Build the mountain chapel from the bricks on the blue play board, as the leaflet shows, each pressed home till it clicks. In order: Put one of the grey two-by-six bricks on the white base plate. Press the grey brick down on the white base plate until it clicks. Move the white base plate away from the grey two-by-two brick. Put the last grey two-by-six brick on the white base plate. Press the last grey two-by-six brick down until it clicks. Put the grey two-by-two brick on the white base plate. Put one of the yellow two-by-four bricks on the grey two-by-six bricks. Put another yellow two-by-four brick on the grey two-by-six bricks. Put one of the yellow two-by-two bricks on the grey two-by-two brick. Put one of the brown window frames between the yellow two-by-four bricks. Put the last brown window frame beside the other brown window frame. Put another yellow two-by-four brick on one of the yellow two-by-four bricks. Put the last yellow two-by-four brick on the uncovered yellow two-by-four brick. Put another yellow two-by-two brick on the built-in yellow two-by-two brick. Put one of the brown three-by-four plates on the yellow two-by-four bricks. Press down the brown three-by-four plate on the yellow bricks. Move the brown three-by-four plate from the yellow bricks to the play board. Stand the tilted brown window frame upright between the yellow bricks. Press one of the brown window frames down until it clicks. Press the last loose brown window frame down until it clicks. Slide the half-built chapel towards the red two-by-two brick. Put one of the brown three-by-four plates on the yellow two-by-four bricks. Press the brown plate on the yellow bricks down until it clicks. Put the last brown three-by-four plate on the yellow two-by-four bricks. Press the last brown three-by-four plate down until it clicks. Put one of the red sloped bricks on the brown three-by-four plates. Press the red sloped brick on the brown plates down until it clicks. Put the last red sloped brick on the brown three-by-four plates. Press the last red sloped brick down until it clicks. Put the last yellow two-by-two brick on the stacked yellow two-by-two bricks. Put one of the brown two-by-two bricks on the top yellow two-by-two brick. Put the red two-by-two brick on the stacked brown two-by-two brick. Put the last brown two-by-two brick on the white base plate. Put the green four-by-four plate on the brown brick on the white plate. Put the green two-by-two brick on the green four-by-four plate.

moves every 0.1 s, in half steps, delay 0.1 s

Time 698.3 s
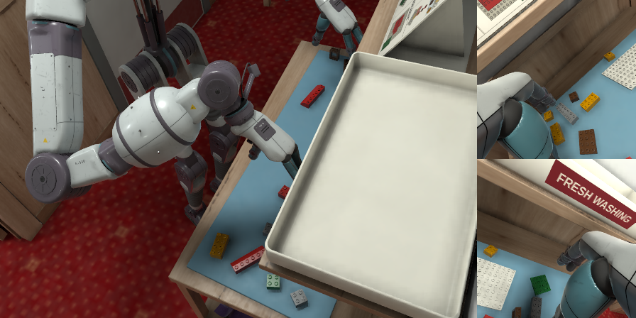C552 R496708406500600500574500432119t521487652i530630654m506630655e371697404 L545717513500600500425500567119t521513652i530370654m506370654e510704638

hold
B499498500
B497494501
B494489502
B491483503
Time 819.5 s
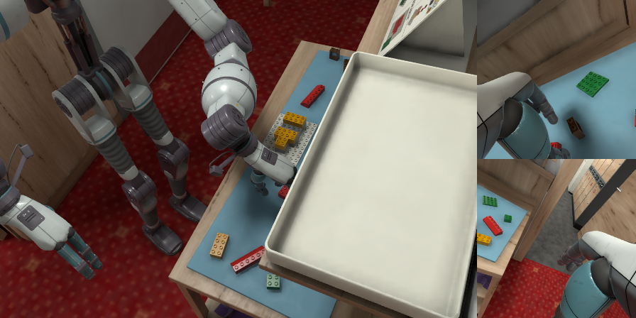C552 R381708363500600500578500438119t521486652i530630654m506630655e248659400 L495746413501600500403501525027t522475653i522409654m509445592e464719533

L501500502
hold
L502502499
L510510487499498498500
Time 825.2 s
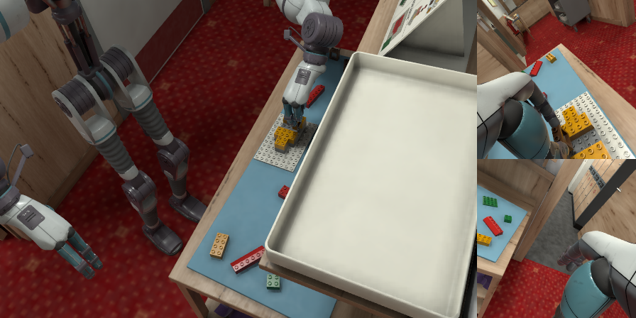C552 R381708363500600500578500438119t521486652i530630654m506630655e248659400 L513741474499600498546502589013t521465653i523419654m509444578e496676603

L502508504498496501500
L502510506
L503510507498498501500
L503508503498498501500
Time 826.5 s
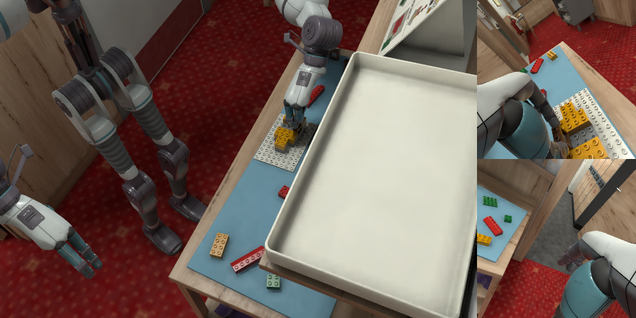C552 R381708363500600500578500438119t521486652i530630654m506630655e248659400 L514745475499600496544504590013t521465653i523419654m509444578e495677604

L500512500
L500508500
L500506500
L500506500
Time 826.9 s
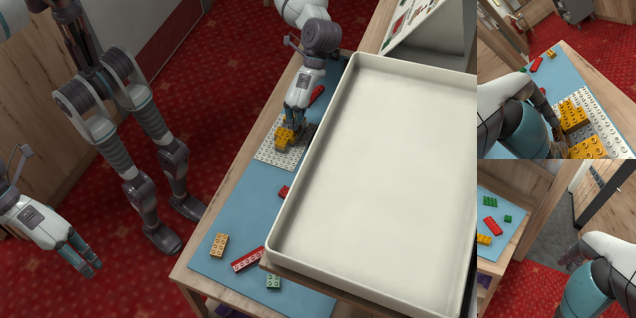C552 R381708363500600500578500438119t521486652i530630654m506630655e248659400 L514747475499600496544504590013t521465653i523419654m509444578e494678604

L500508500
L500508500
hold
hold
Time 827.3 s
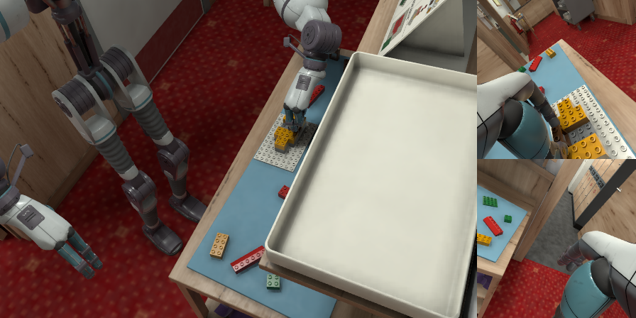C552 R381708363500600500578500438119t521486652i530630654m506630655e248659400 L514748475499600496544504590013t521465653i523419654m509444578e494679604

L502508499503500501500
L502514499505500502500
L501516497e504500490
L500518500
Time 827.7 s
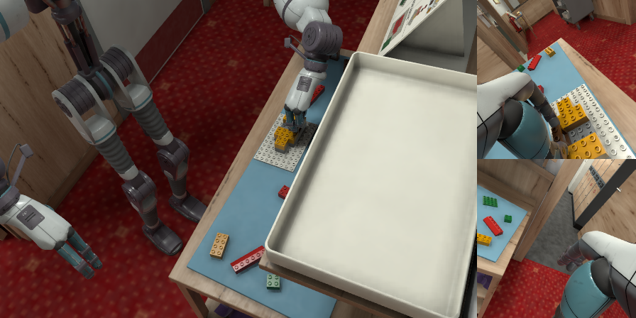C552 R381708363500600500578500438119t521486652i530630654m506630655e248659400 L514749475498600498544503590013t522465653i523419654m509444578e494679603

L500518500t503481495
Lt501482495
L500516500
L500512500
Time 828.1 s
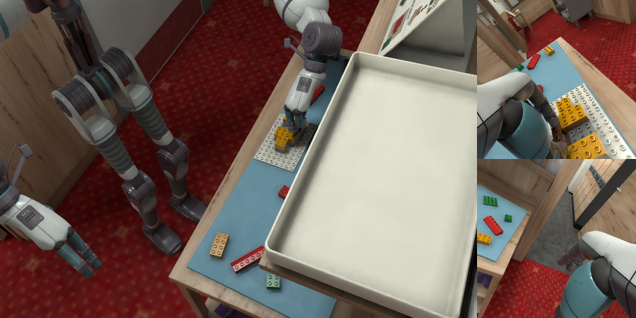C552 R381709363500600500578500438119t521486652i530630654m506630655e248659400 L514749475499600499543502590013t521465653i523419654m509444578e495678602

L502510499
L502506499
hold
hold
L500502500t501491498i501509498
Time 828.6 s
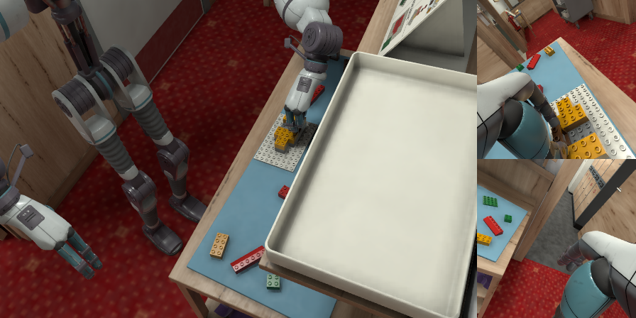C552 R381708363500600500578500438119t521486652i530630654m506630655e248659400 L514749475498600499543502590013t521465653i523419654m509444578e495678602

L500498500t499500500i500501500
L502494499t500501500i500499500
L502492499
L500492500t501500500i500499500
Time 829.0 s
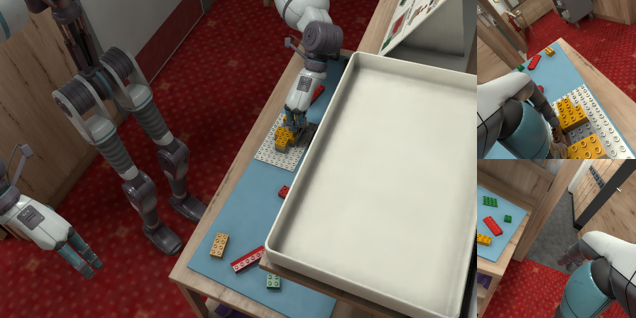C552 R381708363500600500578500438119t521486652i530630654m506630655e248659400 L514748475498600498544502590016t521467653i523417655m509444578e495678603

L498488501t501501500
L502476506501494502500t500505500i499495500m500500501
L506462515501486502500t500508500i499493500m500501506
L516462537500474500500m500500507
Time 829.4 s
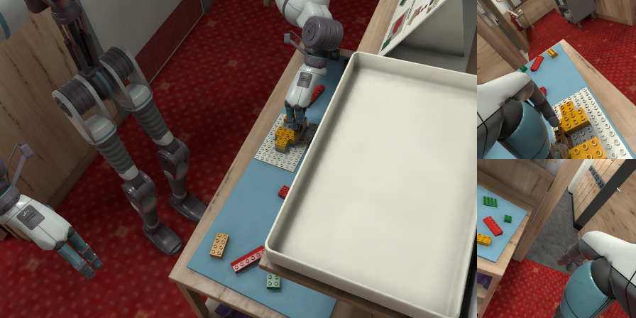C552 R381708363500600500578500438119t521486652i530630654m506630655e248659400 L514744476498600498541502591020t521470653i523414655m509444579e495677604

L523468560500466500500m500500507
L528482577500464500500m499500507
L533494584500462500500i500499500m499501506
L536508589500462500500m500500503
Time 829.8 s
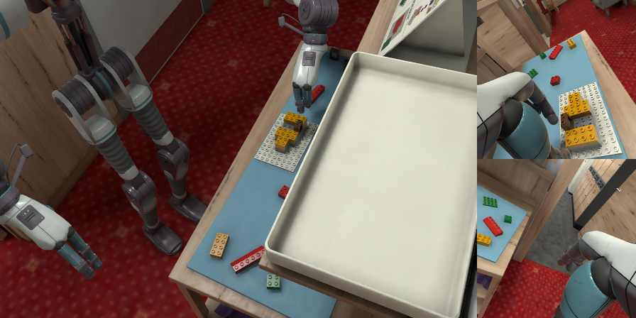C552 R381708363500600500578500438119t521486652i530630654m506630655e248659400 L520738492499600498513502599027t521475653i522410655m508445590e491663622

L537510588500462500500m500500502
L536512591500462500500m500500502
L536512591500462500500
L536512591502464499500m500501501
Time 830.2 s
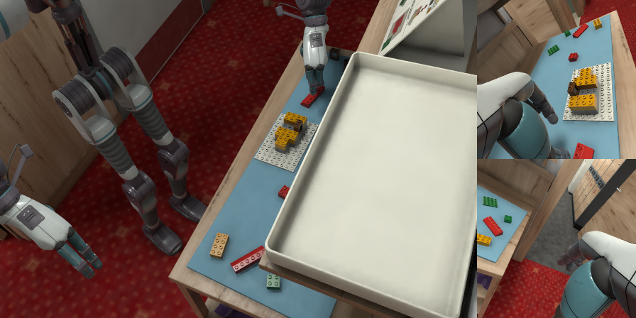C552 R381708363500600500578500438119t521486652i530630654m506630655e248659400 L529740511499600498485502599028t521475653i522409655m508445592e486647636

L536512591502464499500
L537512588500462500500
L537512588500462500500
L535512587502462499500
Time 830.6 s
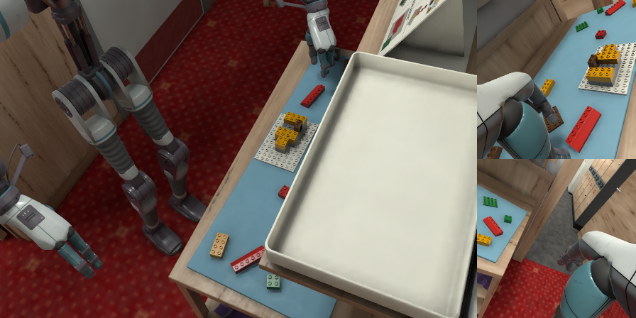C552 R381708363500600500578500438119t521486652i530630654m506630655e248659400 L537743530499600497458502591027t521475653i522409655m508446592e483631643

L535510587502462499500
L535510587502462499500
L536508585502462499500
L535510583500462500500
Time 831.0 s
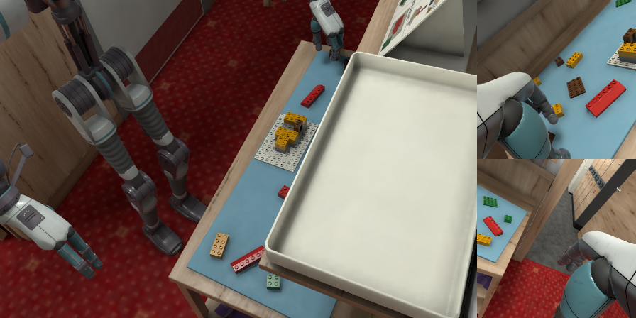C552 R381708363500600500578500438119t521486652i530630654m506630655e248659400 L543744547500600498437502578027t521475653i522409655m508446592e481621645

L534510581499464498500
L530510570499470498500
L523508553502476499500
L512508528502486499500
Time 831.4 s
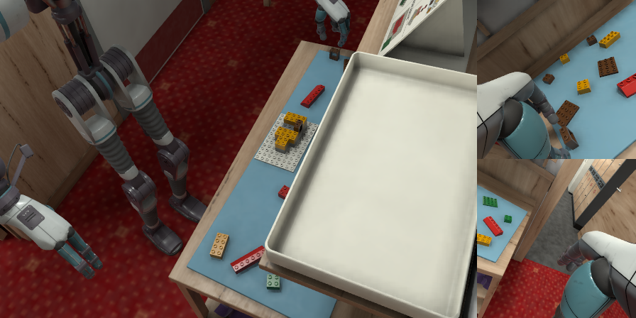C552 R381708363500600500578500438119t521486652i530630654m506630655e248659400 L550746563501600497420502560027t521475653i522409655m508446592e479614646

hold
hold
hold
L501504487
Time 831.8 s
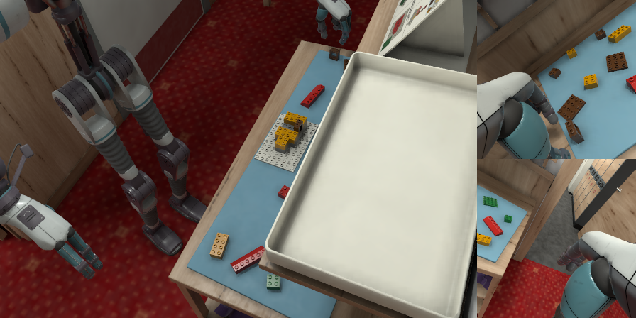C552 R381708363500600500578500438119t521486652i530630654m506630655e248659400 L551747565501600498418502557027t521475653i522409655m508446592e479614647

L503510471502498499500
L504522468
L504530474
L502530484
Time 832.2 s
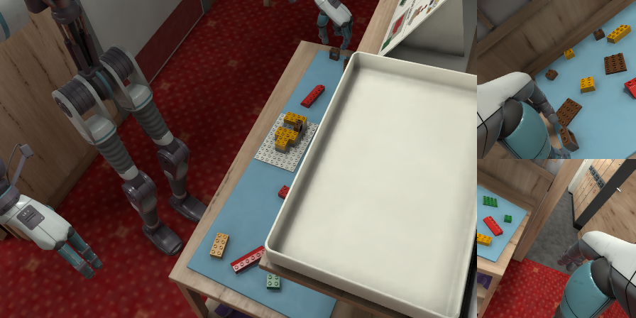C552 R381708363500600500578500438119t521486652i530630654m506630655e248659400 L551750560502600499417502556027t521475653i522409655m508446592e480619646

L500524494
L500514500
hold
L500500500
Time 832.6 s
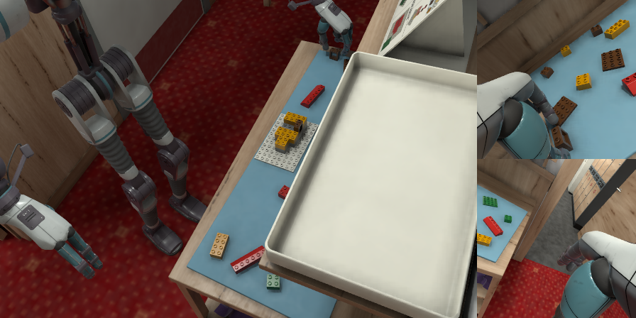C552 R381708363500600500578500438119t521486652i530630654m506630655e248659400 L552754559502600499417502556027t521475653i522409655m508446592e481625645

hold
Lt500498500i500502500
Lt500495500i500505500
hold
Lt500496500i500505500
Lt500496500i501505500
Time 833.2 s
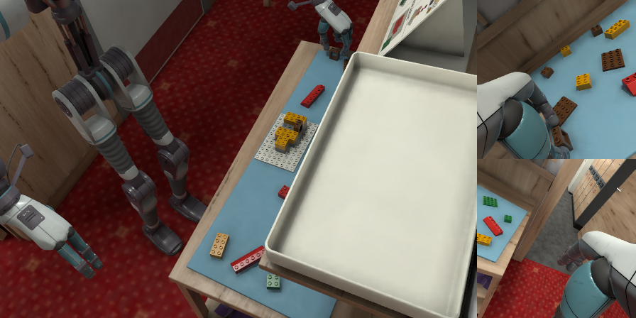C552 R381708363500600500578500438119t521486652i530630654m506630655e248659400 L552754559502600499417502556022t521471653i522413655m508446592e481625645

Lt500496500i501505500
Lt500496500i501505500
Lt500496500i500505500
Lt500497499i500504499
